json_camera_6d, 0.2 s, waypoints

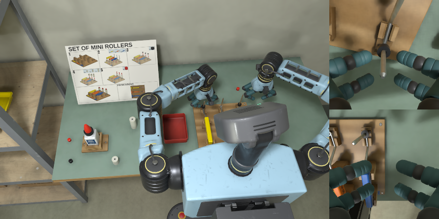R 409 -56 1222, 2 54 84, 100 -7 2, 28, tips 19 -22 109, 19 22 109, -19 22 109, -19 -22 109. L 182 -29 1335, 2 54 84, -95 28 -15, 28, tips 19 22 109, 19 -22 109, -19 -22 109, -19 22 109. Base. Camera 1992, -2 -54 -84
{"right": {"position": [0.409, -0.056, 1.222], "rotation": [-0.070, -0.837, 0.543, 0.997, -0.069, 0.022], "gripper": 0.028, "thumb": [0.019, -0.022, 0.109], "index": [0.019, 0.022, 0.109], "middle": [-0.019, 0.022, 0.109], "ring": [-0.019, -0.022, 0.109]}, "left": {"position": [0.182, -0.029, 1.335], "rotation": [0.316, 0.796, -0.516, -0.948, 0.278, -0.153], "gripper": 0.028, "thumb": [0.019, 0.022, 0.109], "index": [0.019, -0.022, 0.109], "middle": [-0.019, -0.022, 0.109], "ring": [-0.019, 0.022, 0.109]}, "base": [0.000, 0.000, 0.000]}

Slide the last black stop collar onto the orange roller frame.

{"right": {"position": [0.409, -0.056, 1.221], "rotation": [-0.070, -0.837, 0.543, 0.997, -0.070, 0.021], "gripper": 0.028, "thumb": [0.019, -0.022, 0.109], "index": [0.019, 0.022, 0.109], "middle": [-0.019, 0.022, 0.108], "ring": [-0.019, -0.021, 0.109]}, "left": {"position": [0.165, -0.055, 1.287], "rotation": [0.320, 0.792, -0.519, -0.947, 0.281, -0.155], "gripper": 0.028, "thumb": [0.019, 0.023, 0.109], "index": [0.019, -0.022, 0.109], "middle": [-0.019, -0.022, 0.108], "ring": [-0.019, 0.022, 0.108]}, "base": [0.000, 0.000, 0.000]}
